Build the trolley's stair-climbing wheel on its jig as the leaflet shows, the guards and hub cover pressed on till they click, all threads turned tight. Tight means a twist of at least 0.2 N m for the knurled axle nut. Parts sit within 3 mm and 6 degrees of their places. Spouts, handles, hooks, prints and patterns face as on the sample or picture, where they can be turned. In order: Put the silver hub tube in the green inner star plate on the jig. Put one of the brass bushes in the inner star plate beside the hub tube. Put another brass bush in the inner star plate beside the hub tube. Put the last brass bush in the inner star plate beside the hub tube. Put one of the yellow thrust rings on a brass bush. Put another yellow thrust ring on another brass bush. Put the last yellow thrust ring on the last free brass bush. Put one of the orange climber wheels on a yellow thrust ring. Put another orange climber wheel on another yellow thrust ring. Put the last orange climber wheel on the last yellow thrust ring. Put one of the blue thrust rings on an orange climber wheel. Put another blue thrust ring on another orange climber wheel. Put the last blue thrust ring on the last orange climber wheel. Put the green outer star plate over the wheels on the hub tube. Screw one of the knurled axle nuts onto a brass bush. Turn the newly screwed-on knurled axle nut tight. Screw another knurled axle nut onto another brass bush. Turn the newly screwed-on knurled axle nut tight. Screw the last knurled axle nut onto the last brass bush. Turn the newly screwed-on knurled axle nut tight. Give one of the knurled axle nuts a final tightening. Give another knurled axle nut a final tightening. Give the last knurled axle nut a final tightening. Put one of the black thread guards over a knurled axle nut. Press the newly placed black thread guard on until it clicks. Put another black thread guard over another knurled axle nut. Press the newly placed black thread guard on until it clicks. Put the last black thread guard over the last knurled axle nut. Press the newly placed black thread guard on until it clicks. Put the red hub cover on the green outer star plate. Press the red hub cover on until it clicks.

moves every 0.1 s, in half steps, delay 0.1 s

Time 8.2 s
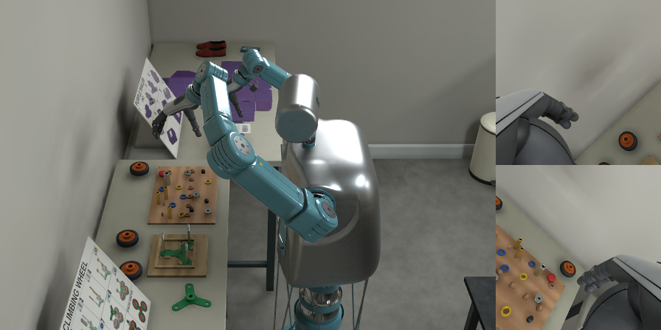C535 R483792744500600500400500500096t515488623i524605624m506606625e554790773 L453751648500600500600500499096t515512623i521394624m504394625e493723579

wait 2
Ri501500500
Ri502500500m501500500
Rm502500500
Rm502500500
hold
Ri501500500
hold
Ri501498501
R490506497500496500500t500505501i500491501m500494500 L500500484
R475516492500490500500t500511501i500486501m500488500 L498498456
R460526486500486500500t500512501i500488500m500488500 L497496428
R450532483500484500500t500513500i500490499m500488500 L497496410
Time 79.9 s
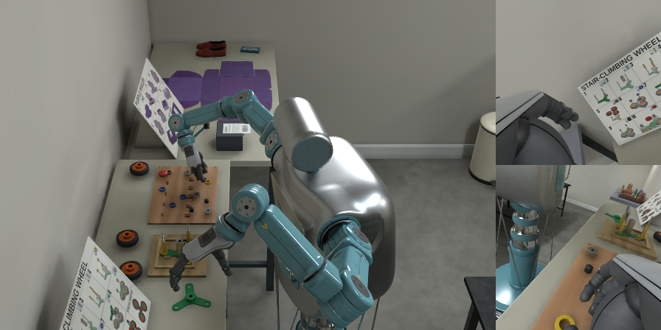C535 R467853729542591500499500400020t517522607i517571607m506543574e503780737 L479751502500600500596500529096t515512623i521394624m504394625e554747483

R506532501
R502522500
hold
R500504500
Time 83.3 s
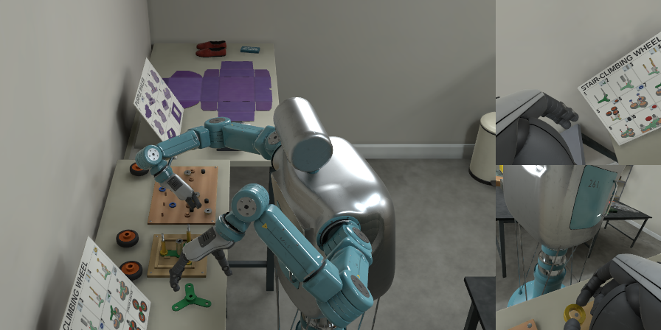C535 R459832662533591527564500423010t518528606i518563608m506544568e475795713 L479751502500600500596500529096t515512623i521394624m504394625e554747483

R491488408500474500500i500496498m500501499e441478423
R493498424500474500500t499502499e451480428
R495504442498476500500t500503499i501495498m500501498e464484441
R497504470498484500500t500504498m500500497
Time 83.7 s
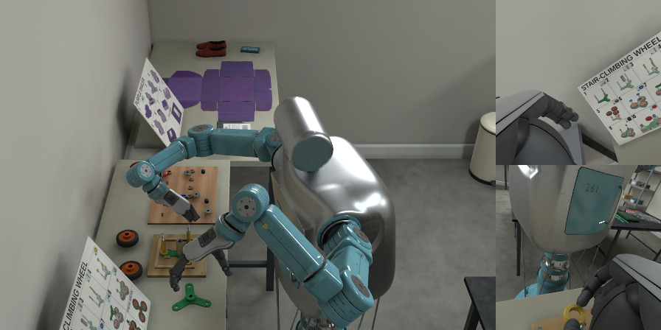C535 R457831646527590533578500437010t518528607i518563608m506545567e465791698 L479751502500600500596500529096t515512623i521394624m504394625e554747483

R499500490i501494497m500500497
R500500500t499502498i500496498
Rt499501499m500500501
R500502500
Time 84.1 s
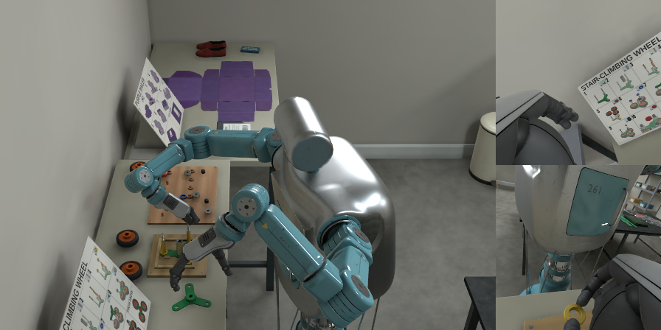C535 R457831644526591533579500439010t518529607i518563608m506544564e464791697 L479751502500600500596500529096t515512623i521394624m504394625e554747483

R498510498m500500502
R496518498500500498500e498498496
R498522498e498494498
R498524500e500498500
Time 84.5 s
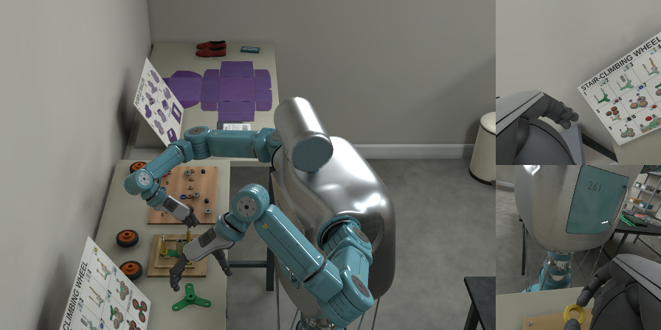C535 R457834644527590533579499439010t518528607i518563608m506544566e463791696 L479751502500600500596500529096t515512623i521394624m504394625e554747483

R500530500e502506500
R500536500
R500534500
R500530500
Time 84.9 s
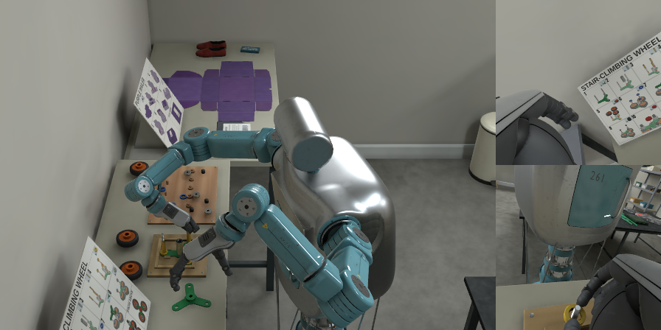C535 R456841644527590533579499439010t518528607i518563608m506545566e464793696 L479751502500600500596500529096t515512623i521394624m504394625e554747483

R500530500
R500532500
R500540500
R500548500
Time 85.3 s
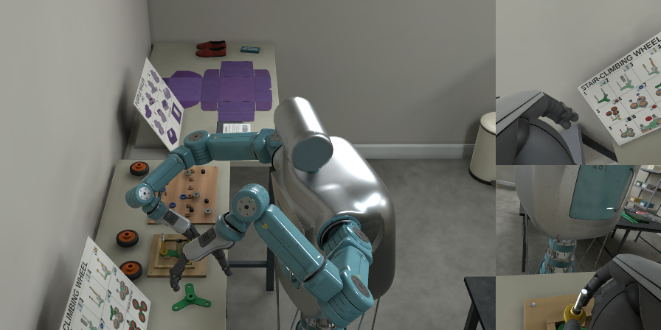C535 R456848644527590533579499439010t518528607i518563608m506545566e464796695 L479751502500600500596500529096t515512623i521394624m504394625e554747483

R500542500
R500532500
R500516500
hold
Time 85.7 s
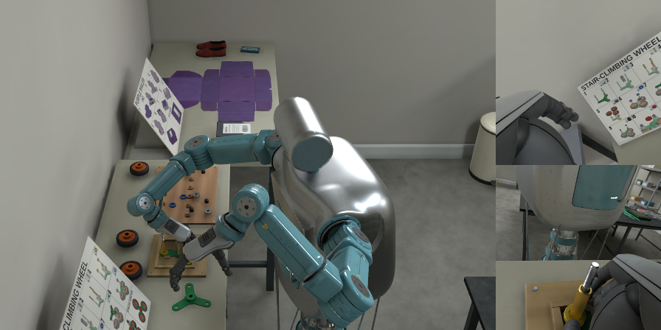C535 R456855644527590533579499439010t518528607i518563608m506545566e465799693 L479751502500600500596500529096t515512623i521394624m504394625e554747483

hold
Rt500501499i500498499m500500501
Ri500499500
Rt500499500i500501500m500500499
R500496500498500500500t500498500m500500499
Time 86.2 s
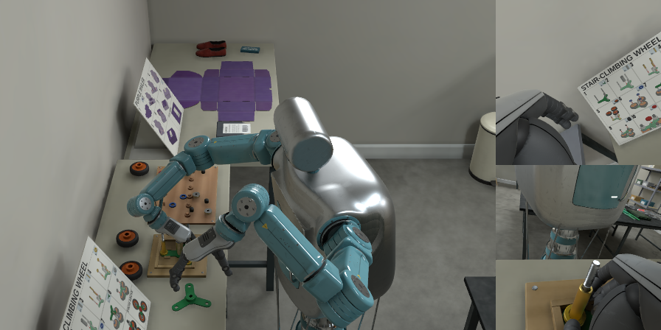C535 R456855644527590533579499439010t518528607i518563608m506544567e465799694 L479751502500600500596500529096t515512623i521394624m504394625e554747483

R500476500496506502500t500497500i500502500
R496450498494512505500t499494500i499507500m500499503e503472528
R485428491491518509500t499490501i499512500m500499505
R470418481489524511500t498489502i498513501m500500506
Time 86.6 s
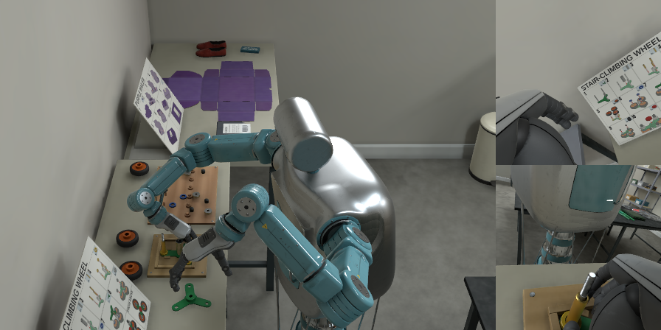C535 R456848643526592529575499434017t517524607i517568608m506544567e465794698 L479751502500600500596500529096t515512623i521394624m504394625e554747483

R450422465487528513500m500500505
R435436452487528513500m500500504
R422458443489526513500
R416476438489526515500i500501500e477482452
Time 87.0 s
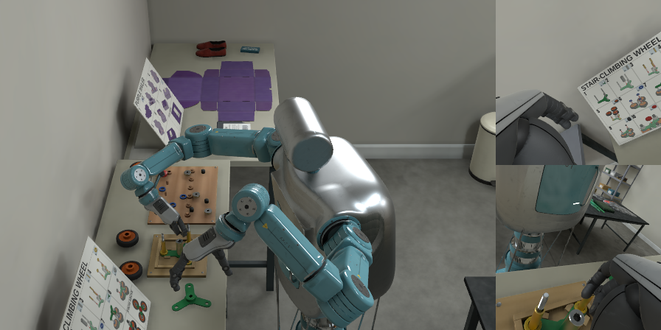C535 R444833635521596516561499421032t516514609i516579609m506543573e463789695 L479751502500600500596500529096t515512623i521394624m504394625e554747483

R414490436492528517500
R414502436492528517500
R418514437492528517500
R424520441492528519500
